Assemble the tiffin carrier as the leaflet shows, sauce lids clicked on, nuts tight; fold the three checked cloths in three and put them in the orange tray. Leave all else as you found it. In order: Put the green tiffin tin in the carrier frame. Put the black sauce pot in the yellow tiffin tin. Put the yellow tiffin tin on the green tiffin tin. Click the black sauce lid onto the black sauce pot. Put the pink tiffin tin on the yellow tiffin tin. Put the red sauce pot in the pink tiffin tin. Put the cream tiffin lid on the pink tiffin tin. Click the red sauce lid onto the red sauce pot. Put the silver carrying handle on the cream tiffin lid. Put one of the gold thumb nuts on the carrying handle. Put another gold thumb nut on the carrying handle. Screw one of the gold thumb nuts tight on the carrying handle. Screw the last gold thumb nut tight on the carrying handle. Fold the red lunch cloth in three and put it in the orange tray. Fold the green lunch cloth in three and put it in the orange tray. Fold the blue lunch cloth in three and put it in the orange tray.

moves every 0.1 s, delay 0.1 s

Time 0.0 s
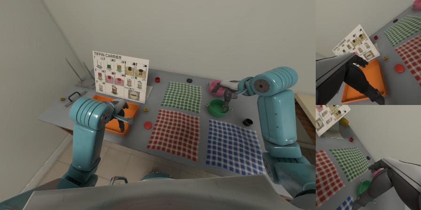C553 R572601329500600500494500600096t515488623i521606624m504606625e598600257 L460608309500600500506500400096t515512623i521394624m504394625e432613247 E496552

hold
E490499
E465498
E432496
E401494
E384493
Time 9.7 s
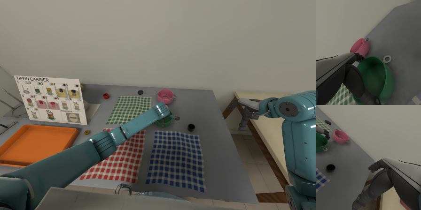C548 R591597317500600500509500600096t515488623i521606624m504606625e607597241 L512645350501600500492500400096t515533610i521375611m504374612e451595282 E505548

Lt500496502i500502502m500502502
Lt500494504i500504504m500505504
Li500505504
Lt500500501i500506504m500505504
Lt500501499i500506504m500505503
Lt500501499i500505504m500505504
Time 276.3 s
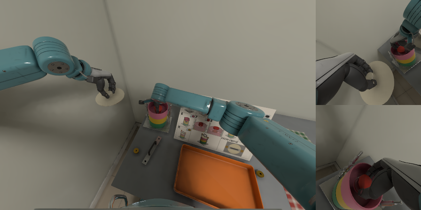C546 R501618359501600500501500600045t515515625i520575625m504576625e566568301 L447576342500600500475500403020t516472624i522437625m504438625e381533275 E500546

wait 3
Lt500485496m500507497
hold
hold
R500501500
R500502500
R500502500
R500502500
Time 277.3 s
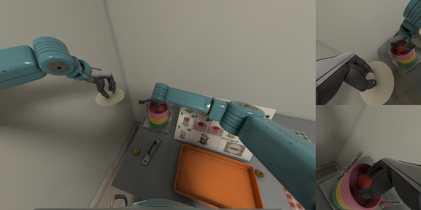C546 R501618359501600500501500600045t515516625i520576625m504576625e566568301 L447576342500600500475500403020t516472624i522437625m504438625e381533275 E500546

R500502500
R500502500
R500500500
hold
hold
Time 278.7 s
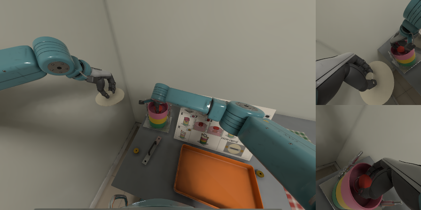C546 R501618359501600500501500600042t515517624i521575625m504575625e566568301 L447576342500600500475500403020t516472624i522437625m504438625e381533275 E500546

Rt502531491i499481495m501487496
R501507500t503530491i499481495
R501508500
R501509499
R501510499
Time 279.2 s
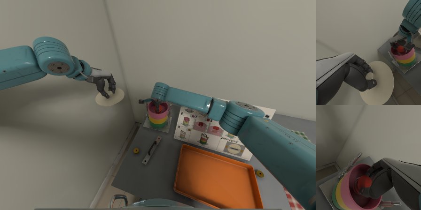C546 R501617360500600500501500600035t513521624i521570625m505572624e566567301 L447576342500600500475500403020t516472624i522437625m504438625e381534275 E500546

R501511499
R501512499t506531491i499483496m500489498
Rt505531490i499482495m500490498
R502513499
R502514499
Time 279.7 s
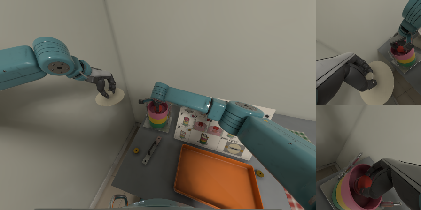C546 R500617360500600500501500600035t513521624i521570625m504572625e565568301 L447576342500600500475500403020t516472624i522437625m504438625e381534276 E500546

R502515499
R502516499
R502516499
R502517499500501499500
hold
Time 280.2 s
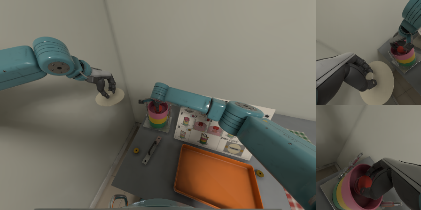C546 R500618360500600500501500600035t512521624i521570625m504572625e565568301 L447576342500600500475500403020t516472624i522437625m504438625e381534276 E500546

R503517499
hold
hold
hold
hold
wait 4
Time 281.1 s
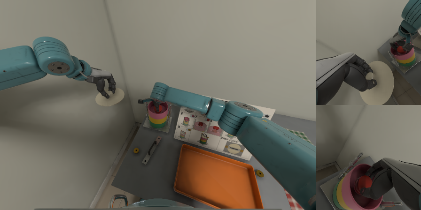C546 R500618360500600499502501600035t511521624i521570625m504572625e565568302 L447575342500600500475500403020t516472624i522437625m504438625e381534276 E500546

hold
hold
hold
hold
hold
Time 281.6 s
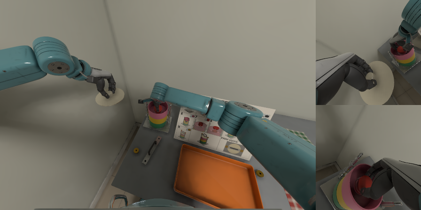C546 R500618360500600499502501600035t511521624i521570625m504572625e565568302 L447575342500600500475500403020t516472624i522437625m504438625e381534276 E500546

hold
hold
hold
hold
hold
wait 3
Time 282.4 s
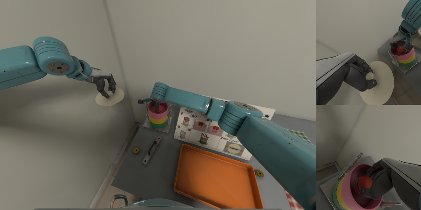C546 R500618360500600499502501600035t511521623i521570625m504572625e565568302 L447575342500600500475500403020t516472624i522437625m504438625e381534276 E500546

hold
hold
hold
hold
Lt499485496
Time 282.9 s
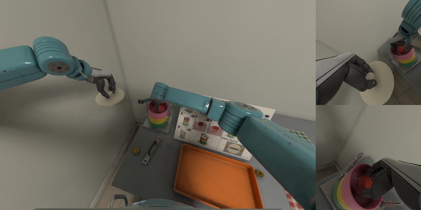C546 R500618360500600499502501600035t511521623i521570625m504572625e565568302 L447575342500600500475500403020t516472624i522437625m504438625e381534276 E500546

hold
hold
hold
hold
hold
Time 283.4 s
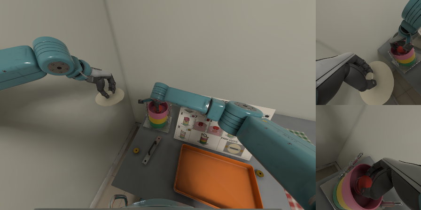C546 R500618360500600499502501600035t511521623i521570625m504572625e565568302 L447575342500600500475500403020t515472624i522437625m504437625e381534276 E500546

hold
hold
hold
hold
hold
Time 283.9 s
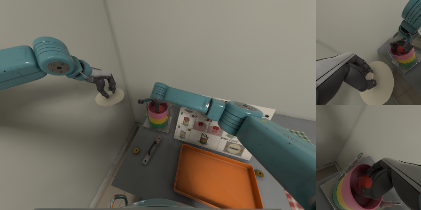C546 R500618360500600499502501600035t511521623i521570625m504572625e565568302 L447575342500600500475500403020t515472624i522437625m504437625e381534276 E500546

hold
hold
hold
hold
hold
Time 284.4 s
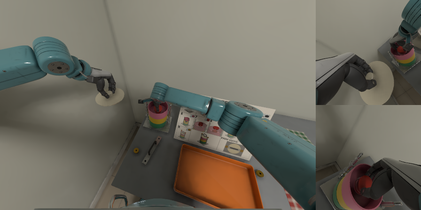C546 R500618360500600499502501600035t511521623i521570625m504572625e565568302 L447575342500600500475500403020t515472624i522437625m504437625e381534276 E500546

hold
hold
hold
hold
hold
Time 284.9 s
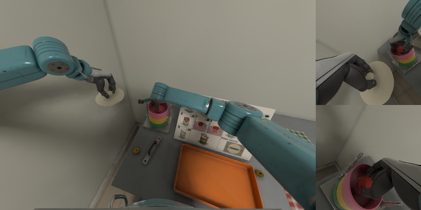C546 R500618360500600499502501600035t511521623i521570625m504572625e565568302 L447575342500600500475500403020t515472624i522437625m504437625e381534276 E500546

hold
hold
hold
hold
Lt501485496
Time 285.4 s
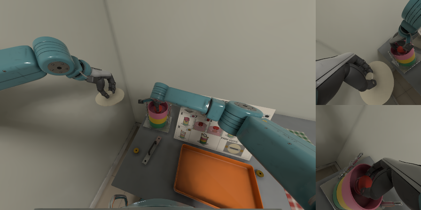C546 R500618360500600499502501600035t511521623i521570625m504572625e565568302 L447575342500600500475500403020t515472624i522437625m504437625e381534276 E500546

R503516499t506525494i499486497m500491498
R503514499t505519496i500490497m500493498
R503512500t505514498i500493499m500495499
R503510500t505510499i500495499m500496499
R502508499t504508499i499496499m500497499
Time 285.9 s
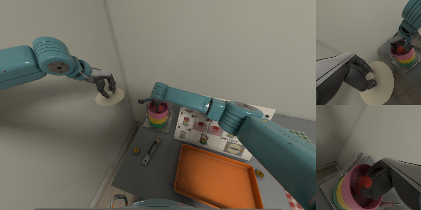C546 R500618360500600499502501600036t512521624i522571625m504572625e565568301 L447575342500600500475500403020t516472624i522437625m504437625e381534276 E500546

R502507499t504507499i499497499
R502505499t502504500i500498500m500498500
R502504499t500501500i500499500m500499500
R501503500t499499500i501500500m500501500
R501503500t499498500i500501500m500501500
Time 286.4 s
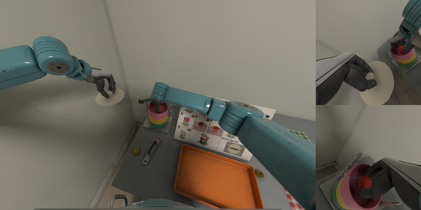C546 R501617360501600499502501600038t513520624i522572625m504573625e565568301 L447575342500600500475500403020t516472624i522437625m504437625e381533275 E500546

Rt499497500i500502500m500502500
Rt499497500i500503500m500503500
R501502500t500494500i500506500m500506500
Rt502494501
Rt503495501
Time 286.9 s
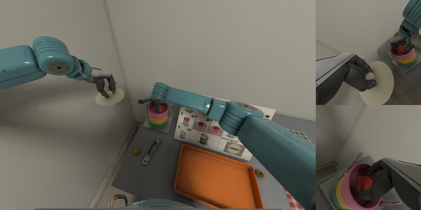C546 R501617359501600499502501600047t512515624i522577625m504578625e566568301 L447575342500600500475500403020t516472624i522437625m504437625e381533275 E500546

Rt503497501i499502500
Rt503500500
Rt502501500
Rt501502500
Rt501502500
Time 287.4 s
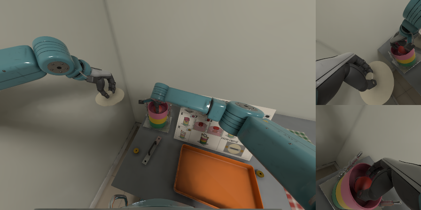C546 R501618359501600500502500600053t516511624i521579625m504580625e566568301 L447575342500600500475500403020t516472624i522437625m504437625e381533275 E500546

Rt500502500
R500500501t500502500
R500500502t500502500
R500499502t499502500
R500499502t499502500
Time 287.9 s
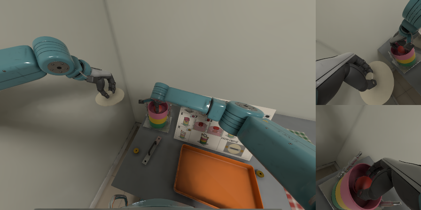C546 R501618360501600500502500600052t516513624i521579625m504580625e565568301 L447575342500600500475500403020t516472624i522437625m504437625e381533275 E500546

R500499503
R500499503
R500499502
R500499501
R500499501
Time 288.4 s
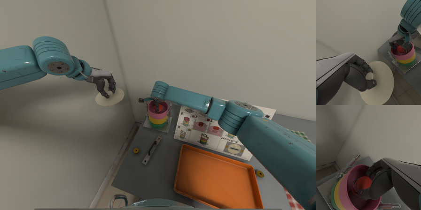C546 R501617361501600500502500600050t515514624i521579625m504580625e565567301 L447576342500600500475500403020t516472624i522437625m504437625e381533275 E500546

R500499501
R500498502t500499500m501500500
hold
R500497500
R500496498m500501500
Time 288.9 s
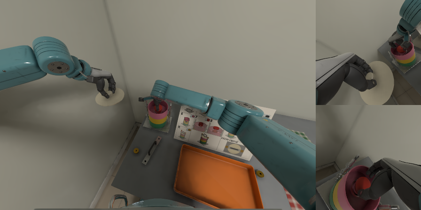C546 R501616362501600500502500600050t515514624i521579625m505579625e565567301 L447576342500600500475500403020t516472624i522437625m504437625e381533275 E500546

R500495497
R500494496
Lt502485496i499508497
R500498499
hold
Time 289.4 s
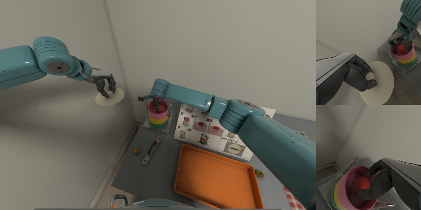C546 R501614360501600500502500600051t515514624i521579625m504580625e566566302 L447576342500600500475500403020t516472624i522437625m504438625e381533275 E500546

hold
hold
R500501499502500499500t500496500i500505500m500504500
R499501497505500497500t500495500i500506500m500505500
R498502496508500496500
R498503495510499495500
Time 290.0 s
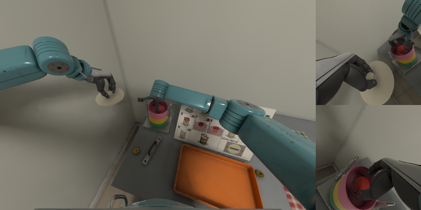C546 R501614360503600503502497600057t515511624i521583625m504583625e566566301 L447576342500600500475500403020t517472624i521437625m504438625e381533275 E500546

R499503496509499495500
R499502497507500496500
hold
hold
hold
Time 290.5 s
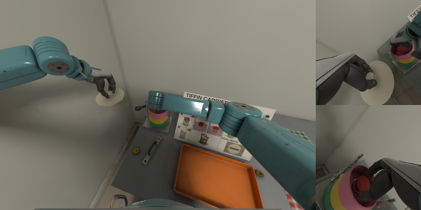C546 R500615359509598516501483599061t515509624i521585625m504585625e565568301 L447576342500600500475500403020t517472624i521437625m504438625e381533275 E500546

hold
R500501500
R500503501 Lt500485496
R501505501
R501505501e500498501
R501505500
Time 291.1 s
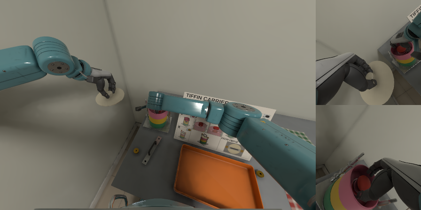C546 R500616359510598516501484599061t515509624i521585625m504585625e565568301 L447576342500600500475500403020t516472624i521437625m504438625e381533275 E500546

R500504501
R500505501
R500504501
R501504500
hold
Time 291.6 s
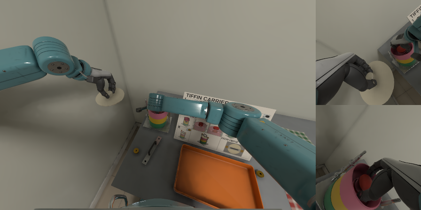C546 R501618359510598516501484599061t515509624i521585625m504585625e565569301 L447576342500600500475500403020t516472624i521437625m504438625e381533275 E500546

hold
hold
Rt500506500i500494500m500495500
hold
Rt500506500m500495500
Rt500504500i500495500m500495500
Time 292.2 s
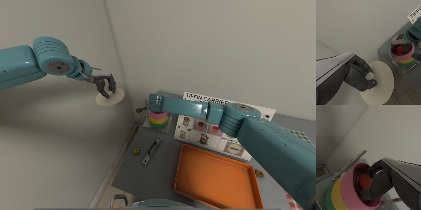C546 R501619359509598516501484599051t515514624i521580625m504580625e565569300 L447576342500600500475500403020t516472624i521437625m504438625e381533275 E500546

Rt500504500i500495500m500495500 Lt499485496i499508498
Ri500495500m500495500
Rt500499500i501500500m499500500
Rt500504500i500499500m500500499
Rt500509499i500496500m500499500
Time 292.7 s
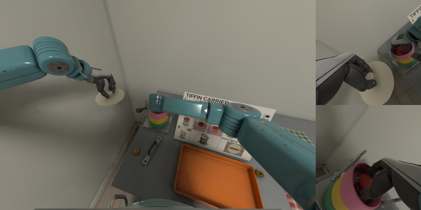C546 R501619359509598516501484599047t515514625i521577625m504577625e565569300 L447576342500600500475500403020t516472624i521437625m504438625e381533275 E500546

Rm500498500
Ri500494500m500496500
Rt501508499i500494499m500495499
hold
hold
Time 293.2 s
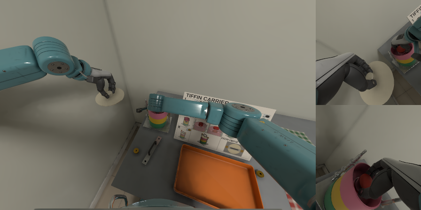C546 R501619359509598516501484599044t515516624i521576625m504576625e565569300 L447576342500600500475500403020t515472624i521437625m504438625e381533275 E500546

hold
hold
R500500499
R499500499499500500500
R499500499498500501500
R500500499497500502500
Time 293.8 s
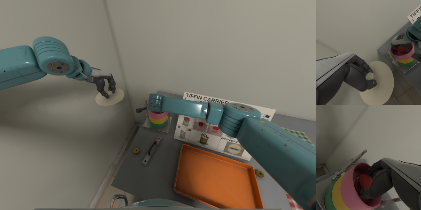C546 R501619359509598515501485599044t515516624i521576625m504576625e565569300 L447576342500600500475500403020t515472624i521437625m504438625e381533275 E500546

R501500500496500503500
R501500501495500503500
R501500502495500503500
R501500502495500503500
R501500502495500503500
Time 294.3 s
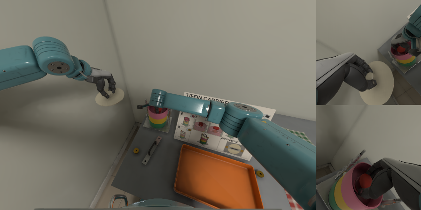C546 R501619359504600507501492600044t515516624i521576625m504576625e566569300 L447576342500600500475500403020t515472624i521437625m504438625e381533275 E500546

R501500501496500503500
R501500501496500502500
R501500501497500502500
R500500501498500501500
hold
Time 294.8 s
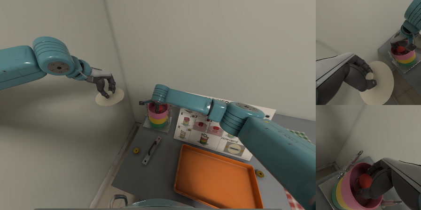C546 R501619359500600500501500600044t516516624i521576625m504576625e566568301 L447576342500600500475500403020t515472624i521437625m504438625e381533275 E500546

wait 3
R500501500
R500502500
R500502500
R500502500
R500502500
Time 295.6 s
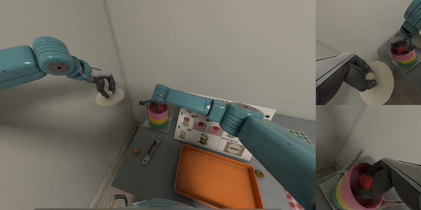C546 R501619360500600500501500600044t516516624i521576625m504576625e566568301 L447576342500600500475500403020t515472624i521437625m504438625e381533275 E500546

R500503500
hold
R500500500
hold
hold
hold
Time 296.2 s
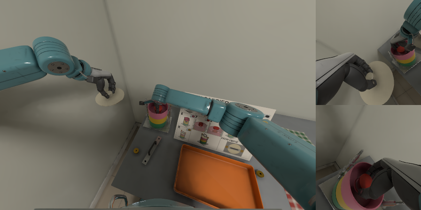C546 R501620360500600500501500600044t515516624i521576625m504576625e566569301 L447576342500600500475500403020t515472624i521437625m504438625e381533275 E500546

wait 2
Rt501507499i499496499m500498499
Rt500503500i500498500m500499500
R500500499t500499500i500501500m500501500
Rt500499500m500501500
R500500500t500498500i500502500m500502500
Rt500498500i500502500m500503500
Rt500495500i500505500m500506500
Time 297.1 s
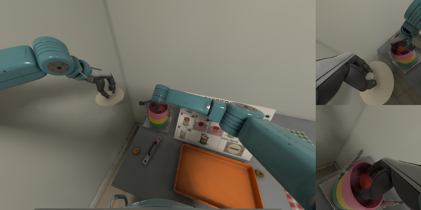C546 R501620359500600500501500600048t516514625i521577625m504577625e566569300 L447576342500600500475500403020t515472624i521437625m504438625e381533275 E500546

Ri500506500m500506500
hold
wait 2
Rm500502500
hold
R500496500
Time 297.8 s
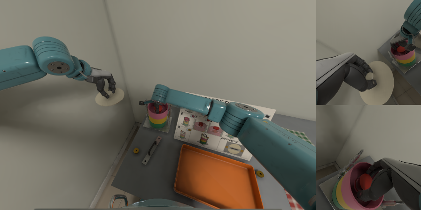C546 R501620359500600500501500600059t515509625i521584625m504583625e566569300 L447576342500600500475500403020t515472624i521437625m504438625e381533275 E500546

R500492500
R500489500
R500490500
R501493500m500499500
hold
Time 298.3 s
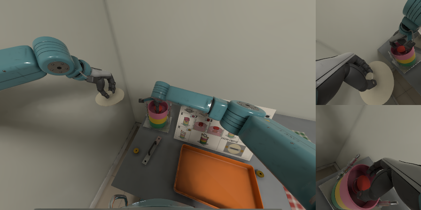C546 R501615359500600500501500600060t515509624i521584625m504585625e566567301 L447576342500600500475500403020t515472624i521437625m504438625e381533275 E500546

hold
Rt500502500i500497500m500498500
R499500500t500508500i500492500m500493500
R499499500t500512500i500488500m500488500
Rt500511500i500489500m500488500
Rt500509500i500495500m500495500
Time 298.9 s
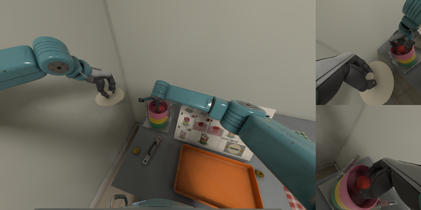C546 R501615359500600500501500600042t515517625i521575625m504575625e566567301 L447576342500600500475500403020t515472624i521437625m504438625e381533275 E500546

Rt500503500i500497500m500496500
Rt500499500i499500500m501500500
Rt500504499i500495500m500497500
Rt500501500i500499500m500499500
Rt500505500i500495500m500495500
Ri500495500m500495500
